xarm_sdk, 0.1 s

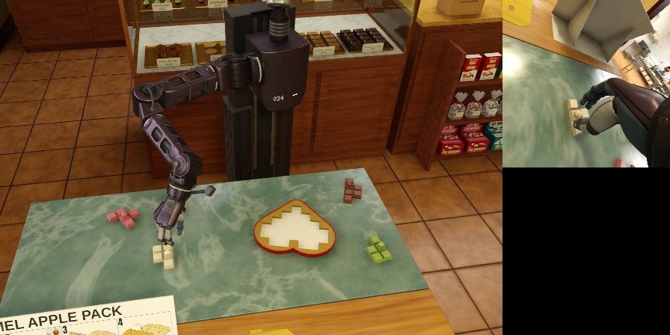R 471 -499 74, 0 -1 -100, 59 -81 0, 27, tips 12 19 105, 20 58 106, 5 59 105, -8 34 55, -18 33 50. Camera 1318 -619 1007, -71 29 -64, 38 93 0
arm.set_servo_cartesian([470.9, -498.6, 74.4, 179.8, 0.2, 36.0])
arm.set_gripper_position(288)
arm.move_thumb(12.5, 19.0, 104.7)
arm.move_index(20.2, 58.4, 105.6)
arm.move_middle(5.3, 59.4, 104.9)
arm.move_ring(-8.0, 34.0, 55.2)
arm.move_little(-17.7, 32.8, 50.2)

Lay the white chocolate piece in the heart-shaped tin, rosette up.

arm.set_servo_cartesian([473.5, -517.9, 60.7, 179.8, 0.2, 27.5])
arm.set_gripper_position(329)
arm.move_thumb(12.5, 17.0, 104.6)
arm.move_index(20.2, 60.0, 105.4)
arm.move_middle(5.2, 60.7, 104.7)
arm.move_ring(-8.0, 34.0, 55.3)
arm.move_little(-17.2, 32.8, 50.0)
